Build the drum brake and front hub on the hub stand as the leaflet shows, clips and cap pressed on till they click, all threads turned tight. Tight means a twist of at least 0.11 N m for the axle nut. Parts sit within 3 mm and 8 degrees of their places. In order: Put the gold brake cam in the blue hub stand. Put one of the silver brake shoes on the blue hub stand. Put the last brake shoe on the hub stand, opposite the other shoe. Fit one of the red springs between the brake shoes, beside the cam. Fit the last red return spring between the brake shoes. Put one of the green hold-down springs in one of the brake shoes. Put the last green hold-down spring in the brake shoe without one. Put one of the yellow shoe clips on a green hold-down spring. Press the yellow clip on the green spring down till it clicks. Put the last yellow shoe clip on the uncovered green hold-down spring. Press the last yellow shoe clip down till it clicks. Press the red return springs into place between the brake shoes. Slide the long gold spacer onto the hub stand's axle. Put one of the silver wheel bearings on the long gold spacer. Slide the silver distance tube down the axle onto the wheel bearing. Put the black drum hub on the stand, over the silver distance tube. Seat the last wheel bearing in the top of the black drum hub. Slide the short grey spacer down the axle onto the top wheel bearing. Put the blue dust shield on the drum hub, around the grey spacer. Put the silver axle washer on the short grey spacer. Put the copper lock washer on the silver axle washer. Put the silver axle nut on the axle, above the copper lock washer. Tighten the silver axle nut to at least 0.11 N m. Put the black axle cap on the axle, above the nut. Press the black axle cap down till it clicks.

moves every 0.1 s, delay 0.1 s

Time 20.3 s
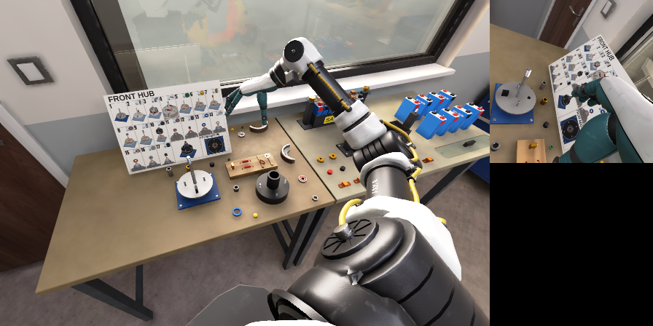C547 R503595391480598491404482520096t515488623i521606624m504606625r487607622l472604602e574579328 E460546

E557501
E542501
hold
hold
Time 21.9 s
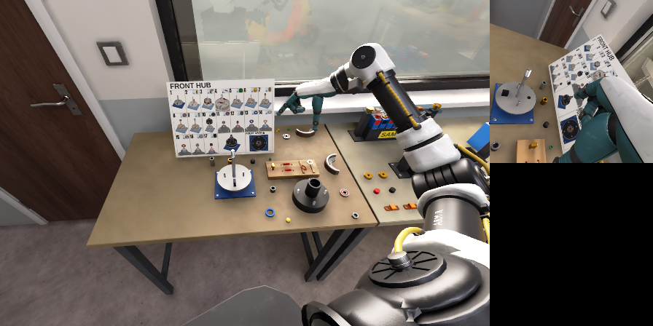C547 R539595386478598496411482541072t515488623i515605624m506545585r489541582l478542589e594579309 E473546

Rm500500495r501500498l500500492
Rr500500498l501500498
Rr500501496l501500496
Rr500500498l500501497
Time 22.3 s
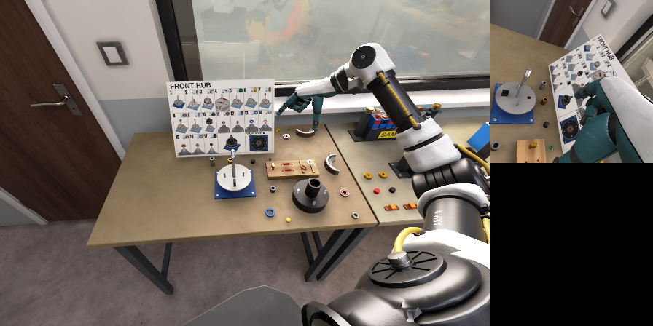C547 R539595386478598496411482541072t515488623i515605624m506544575r490540569l479538563e594579309 E473546

Rr500500499 B500497502
Rl500500499 B499490507
B497481513
B496473519
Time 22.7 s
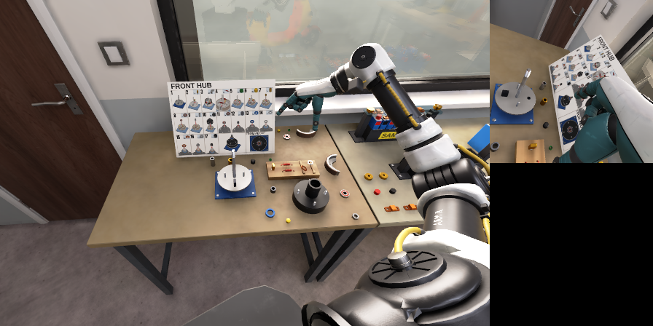C547 R539594386479598496411482541072t515488623i515605624m506544575r490540567l479539560e595579309 E473546

B496467523
B496463525
B495462526
B495465524
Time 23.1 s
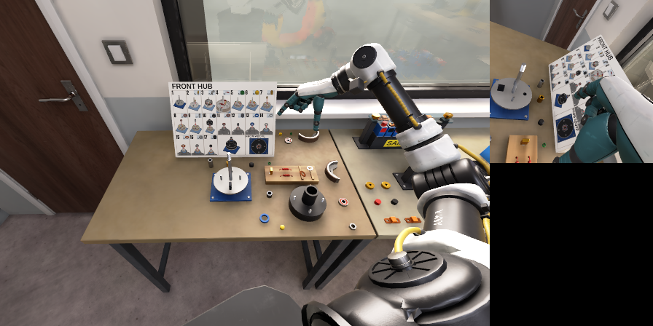C547 R540595387478598496411482541072t515488623i515605624m506544575r490540566l479539559e594579309 E473546

B496470521
B497478515
B498486510
hold
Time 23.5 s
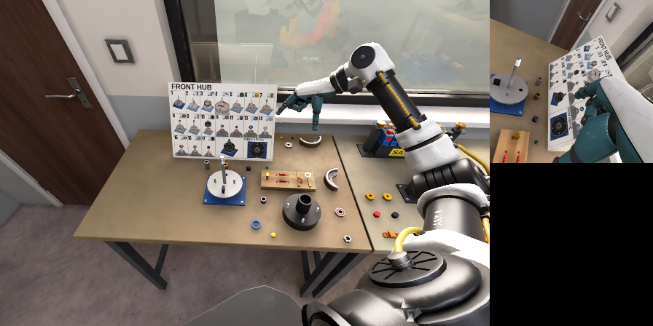C547 R538595386478598496411482541072t515488623i515605624m506544575r490540566l479539559e592579308 E473546

hold
hold
hold
hold
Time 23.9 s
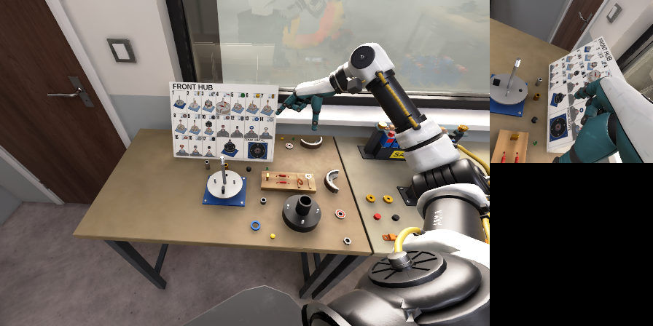C547 R538595386479598496411482541072t515488623i515605624m506544575r490540566l479539559e594579309 E473546

R501499500
hold
hold
hold
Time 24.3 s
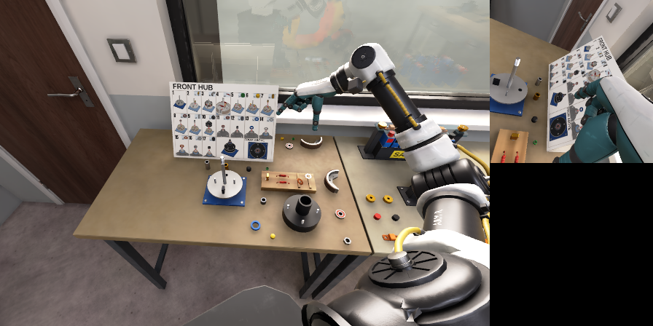C547 R539595386478598496411482541072t515488623i515605624m506544575r490540566l479539559e593579309 E473546

hold
hold
hold
hold
R493508498498496498500t500504501i500492501
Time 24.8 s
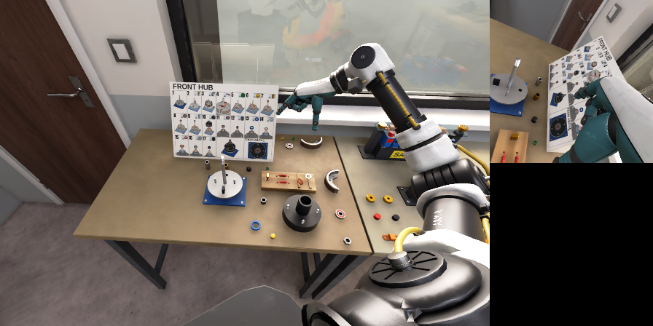C547 R539595386478598496411482541072t515488623i515605624m506544575r490540566l479539559e593579309 E473546

R486519496496491497500t500512502i500483502
R482532496495489497500t500512501i500484501
R482541497495490496500t500512500i500487500
R484546497496491496500t500510500i500488500
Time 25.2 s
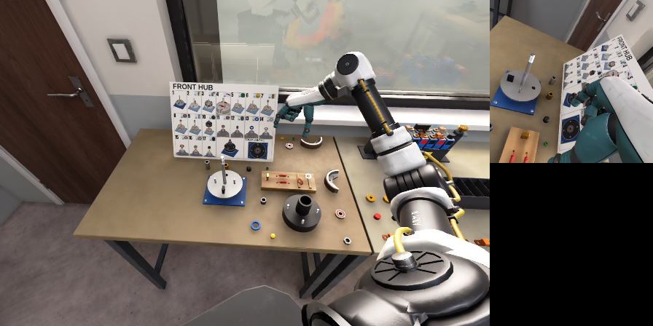C547 R534605385483598488406487531052t515500625i515588625m506544575r490540566l479539559e585587313 E473546

R485547496497491496500t500511500i500488500
R487547496497492496500t500512500i500488500
R487547496497492496500t500510500i500488500
R487547496497492496500t500510500i500488500
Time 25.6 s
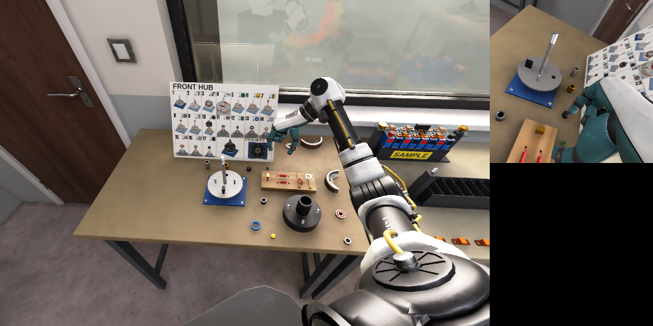C547 R528626384490598481402494520031t515513625i515574625m506544575r490540566l479539559e571598315 E473546

R487544496497492496500t500509500i500495500
R489535497498493497500t500510500i500495500
R492524497499495498500t500504500i500498500
R496511498t500506499i501490498m500500499r500500499l500500499
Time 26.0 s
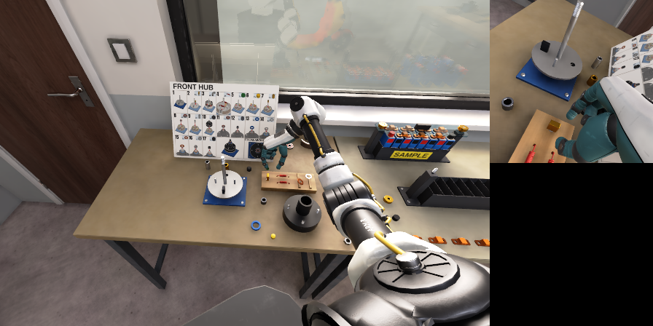C547 R524644382497597476400499508014t515525625i515564626m506544574r490540566l479539559e556604316 E473546

R499502498500499499500t500505500i500499500m500499500l500501500
Rt500508498i501493498m500500499
Rt501516495i502487495m500500497r500500497l500501498
R499499498t499500500i499503500m500500501r500500501l500499500
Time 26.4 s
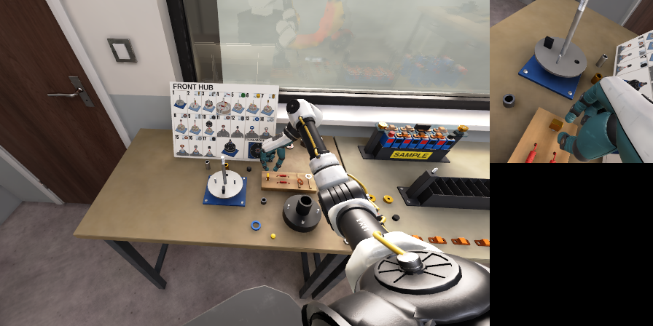C547 R523645382498597475400500507004t515532624i516558624m506544574r490540566l479540559e555604317 E473546

R497503494501501500500t499496502m500500501r500500501l500499501
R495507490501502500500i498511503
R496508491t500497501
R497507494
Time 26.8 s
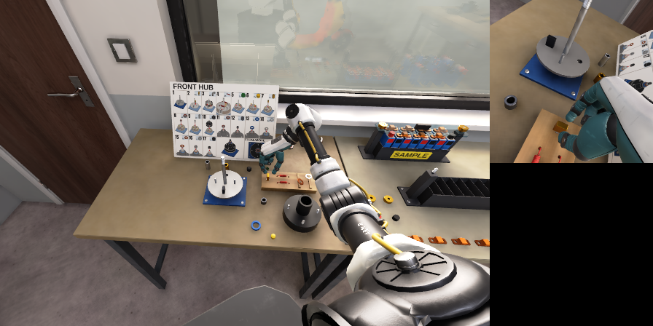C547 R522648380498597476400500509007t515531624i515562625m506544574r490540566l478539560e556607314 E473546

R498508497
R499508498
R499504499
R500500499
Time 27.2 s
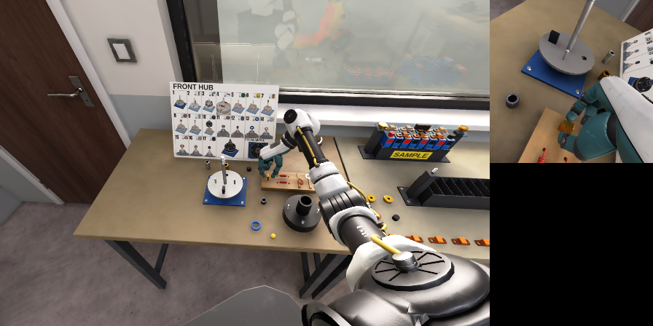C547 R522652379498597476400500509008t515530624i515563625m506544574r490540566l478539560e556608313 E473546

hold
Rt500505500i500496500
hold
Rt500505500
Rt500505500i500496500
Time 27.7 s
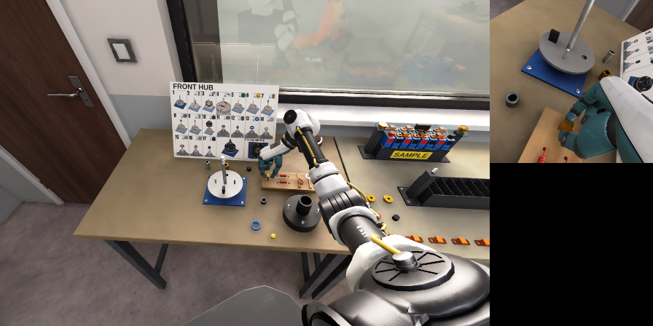C547 R522652380498597476400500509003t515534624i516560625m506544574r490540566l478539560e556608313 E473546

Rt500505500i500496500
Rt500505500i500498500
Rt501503499i501497499
Rt501507497i501492497m500500497r500501498l501501498
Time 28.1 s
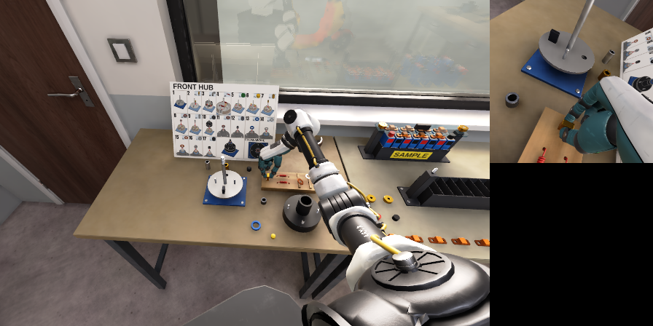C547 R522652380498597476400500509000t515538625i516559626m506544574r490540566l478539560e556608313 E473546

Rt501507497i502491497r500500497
Rt500509497i501491497m500500497r500500497l501501497
Rm500500497r500500497
Rt501509497m500500497r500500497l500500498
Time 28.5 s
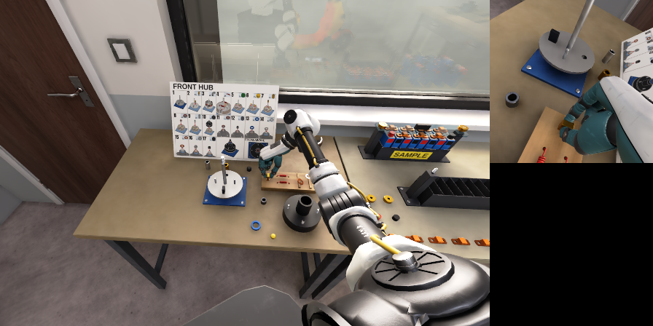C547 R522652380498597476400500509000t515538624i516557625m506544571r490540563l479540557e556608313 E473546

Rm500500497r500500497l500500498
R499497498
R499491498m500500497r500500497l500501498
R500485499
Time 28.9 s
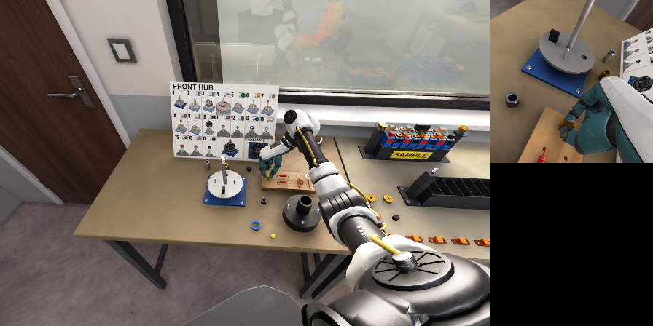C547 R522652380498597476400500509000t515538624i516557625m506544568r490540560l479540555e556608313 E473546

R499482499m500500497r500501497l500501498
R495482499
R481483498m500501497l500501498
R466483498r499501499
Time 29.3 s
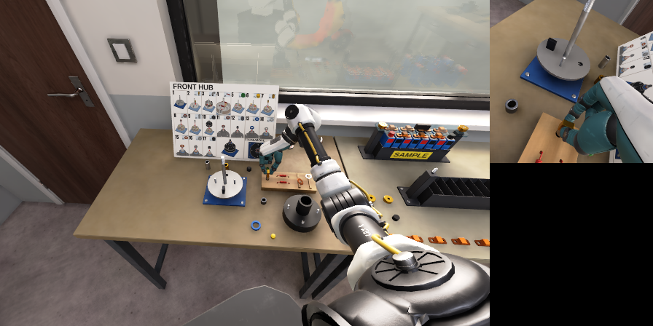C547 R521646380498597476400500509000t515538624i516557625m506544565r490541557l478541552e557607314 E473546

R454483498499501500500
R448482499
R445486499500501500500r500502499
R447492499
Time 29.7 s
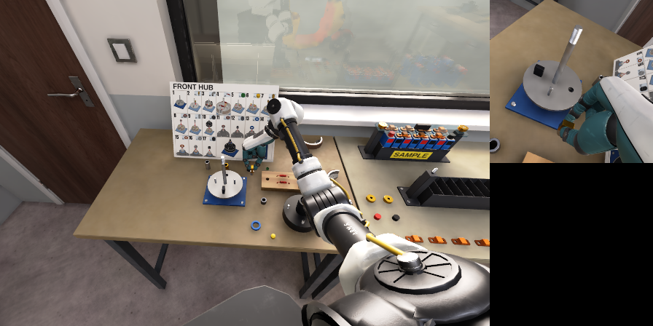C547 R504639380497597475400500510000t515538624i516557625m506545563r490542556l478542551e544608316 E473546

R457499498500501500500
R468503498
R484503498
hold
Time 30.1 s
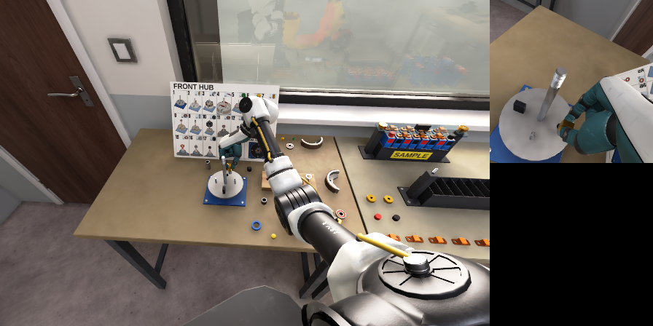C547 R485639380497597475401500511000t515538624i516557625m506545563r490543555l478542551e529608316 E473546

hold
hold
R498501499501501500500
R497504499
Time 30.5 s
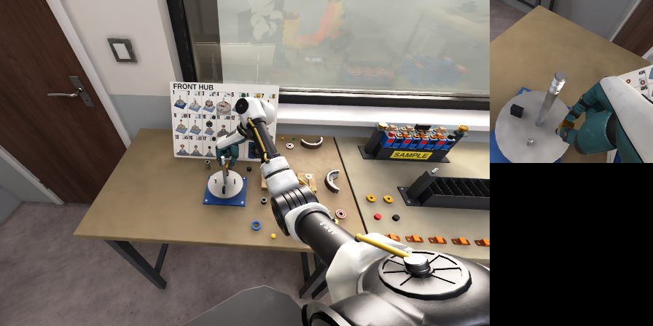C547 R484639379497597475401500511000t515538624i516557625m506545563r490543555l478542551e528608316 E473546

R498503498500501500500
hold
R500499499
R500501499
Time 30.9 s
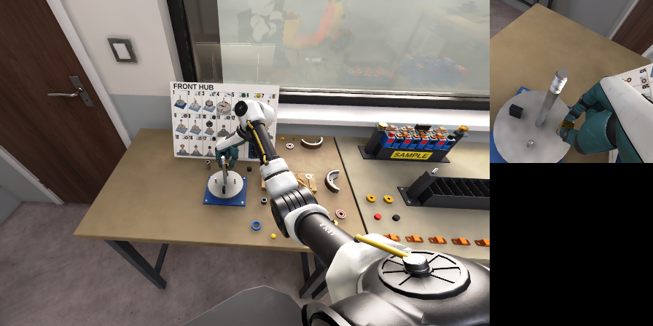C547 R484641379497597476401500512000t515538624i516557625m506545563r490543555l478542551e528609315 E473546

R499502499
R499502498
hold
hold
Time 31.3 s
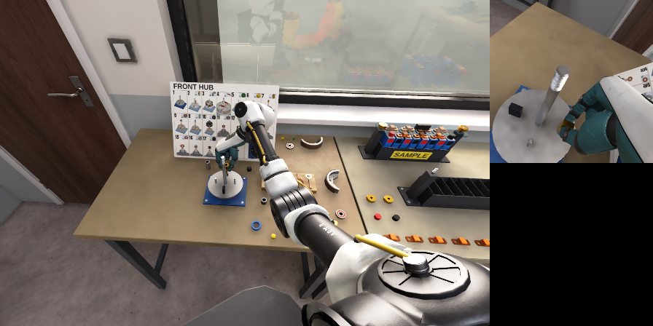C547 R484642380497597476401500513000t515538624i516557625m506545563r490543555l478542551e528609315 E473546

R500498499
hold
hold
R500501499
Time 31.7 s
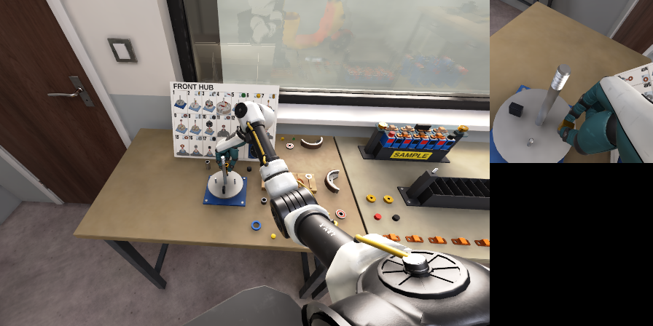C547 R484643380497597476401500512000t515538624i516557625m506545563r490543555l478542551e528609315 E473546

R500504499
R499506498
R499506498
hold
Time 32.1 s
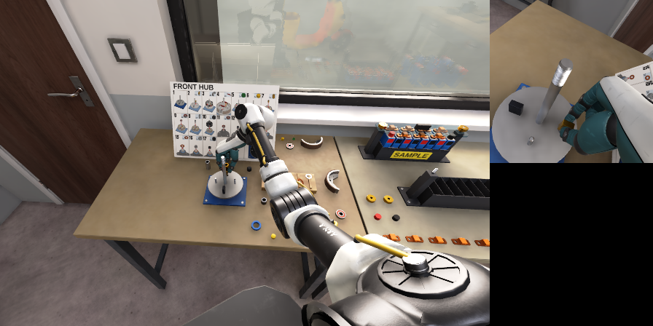C547 R484645380497597476401500512000t515538624i516557625m506545563r490543555l478542551e528609315 E473546

R500500499
hold
hold
Rt501506498i501493498
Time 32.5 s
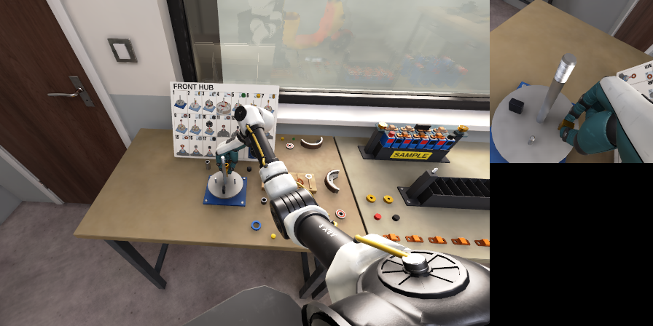C547 R484646380496597476401500512000t515538624i516558625m506545563r490543555l478542551e528609315 E473546

Rt500502499i500498499
Rt500499500i500501500
Rt500497500i500503500
Rt500496500i499505500
Rt500496500
Rt500496500i500501500m500500502r500499502l500499501
Ri500500501m500499505r500498504l500498503
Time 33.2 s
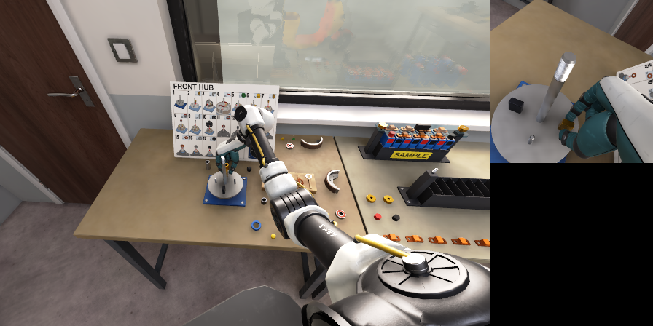C547 R484646380497597476401500513006t515533624i515563625m506545563r490543556l478542551e528609315 E473546

Ri500499500m500497506r500497505l501498506
Ri500500499m500500505r500499506l500499504
Ri500500499m500501504l500500502
Rt500499500m500501504r500501503l500500502
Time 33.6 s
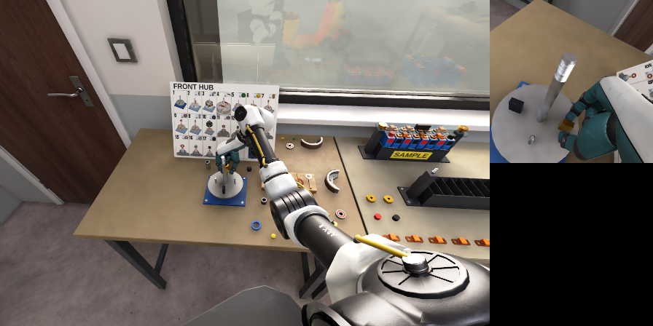C547 R484646380497597476401500512006t515532624i515562625m507543568r490540561l478540556e528609315 E473546

Rm500500502r500500502
R499497498m500500502r500500502
R499492499m500500502l501500501
R500487500r500499501
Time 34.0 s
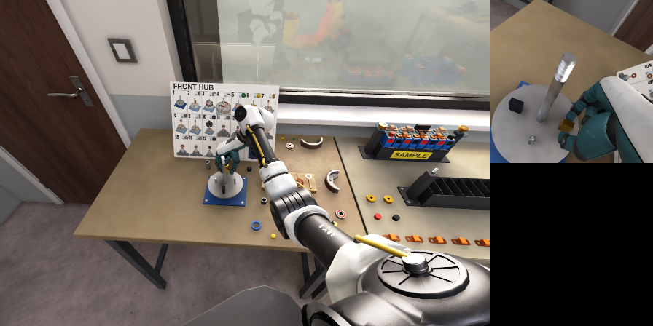C547 R484646380497597476401500512008t515531624i515563625m507544572r490541565l478540558e528609315 E473546

R500484500r500499501
R500485500l500499501
R500490499
hold
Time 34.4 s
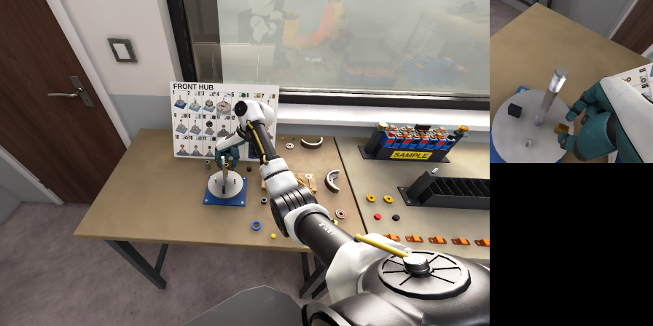C547 R484641380497597476401500512008t515531624i515563625m507544574r490540566l479539559e528608316 E473546

hold
hold
Rt500499500i500502501m499500501
Rt500490502i500513503m499499511
Rt500475502i502526502m498514535
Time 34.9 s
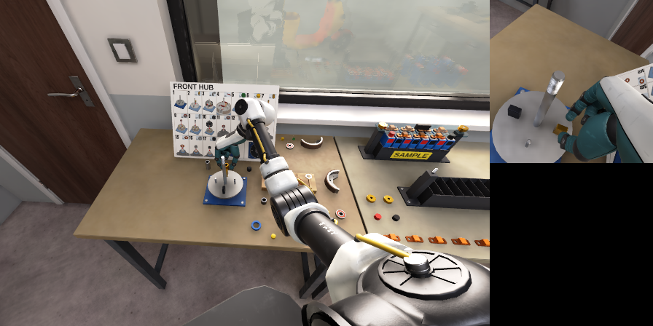C547 R484640380497597476401500512009t515530624i516564626m506544574r490540566l478539559e528608316 E473546

Rt500464500i505533500m498537547
Rt501471498i506527497m499558537
Rt500480497i506517497m502543516
Rm502525502
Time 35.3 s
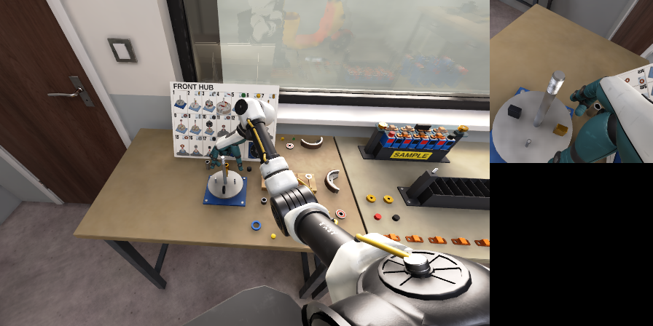C547 R484640380497597476401500512091t515492624i522601626m505595626r490540566l478539559e528608316 E473546

Rm502511499
hold
Rt500504501i500498501m500498500
R508497499501501499500t500517501i500484501m500488500
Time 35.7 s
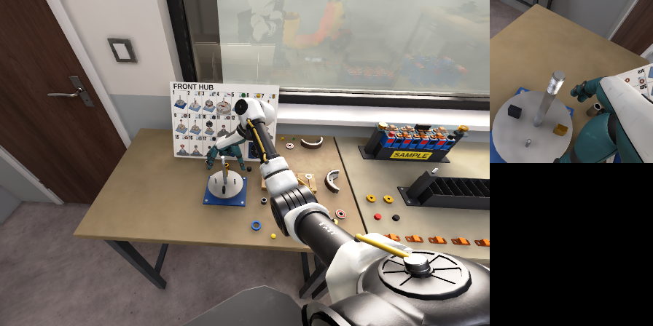C547 R484640380497597476401500512096t515488623i523605624m507605625r490540566l478539559e528608316 E473546

R520495500502504498500i500485501
R535494501502507497500t500512500i500489500m500489500
R546494502502508496500t500512500i500490500m500488500
R552496502503509496500t500515500i500489500m500488500
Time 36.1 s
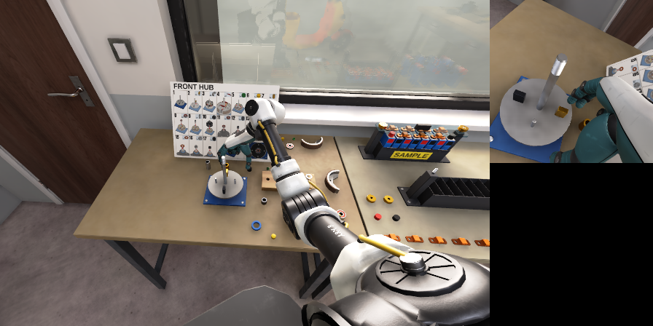C547 R494639381498598478402503519070t515505624i523589626m506591626r490540566l478539559e535610315 E473546

R553498502503510496500t500514500i500490500m500488500
R552501501502510496500t500511500i500489500m500488500
R552502502502510496500t500509500i500488500m500488500
R552504502502510495500t500498500i500498500m500498500
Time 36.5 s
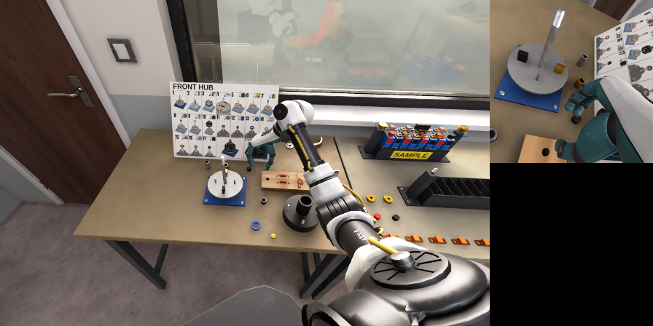C547 R519639382501598482407508535035t515523624i523572626m506573626r490540566l478539559e560610310 E473546

R552505502502510495500t501508499i500495499m500495499r500500499l501500499
R552507502502510495500t500503500i500495500m500495500r500501500l501500500
R552507502502510495500
R552508502502510495500t500504499i500497499m500497499
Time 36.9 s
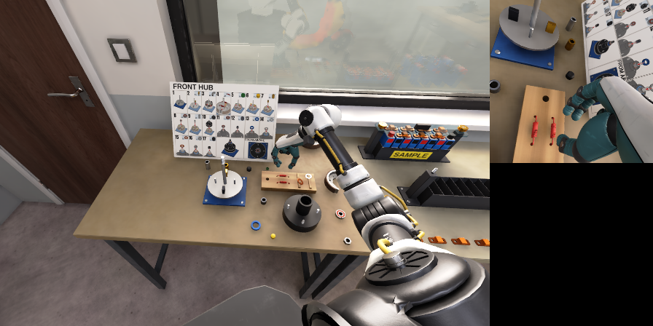C547 R539642384506599484413512547026t515527624i523568626m506568625r490540566l479539559e573606306 E473546

R551508502501510495500t500501500i500499500m500499500
R551509502501510495500
R551509503501510495500
R551508503501510495500t500499500
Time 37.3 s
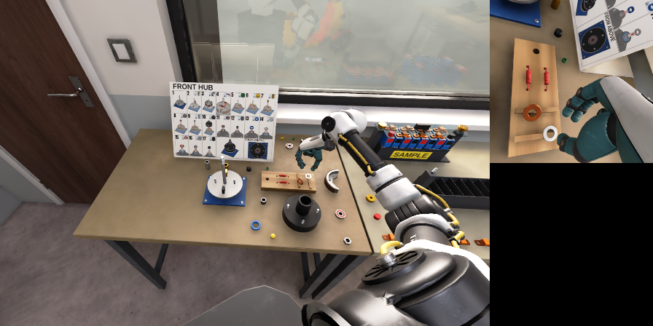C547 R564647386511598485423518561023t515528624i523566626m506566625r490541566l479539559e589597301 E473546

R550508503501510495500
R543506502501509495500
R532504501500507496500
R518501500
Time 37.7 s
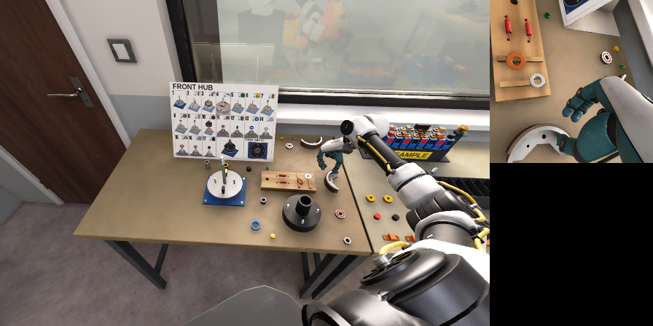C547 R580650387514598484431522570024t515527624i523566626m506566625r490541566l479539559e594592300 E473546

hold
R500498499
hold
hold
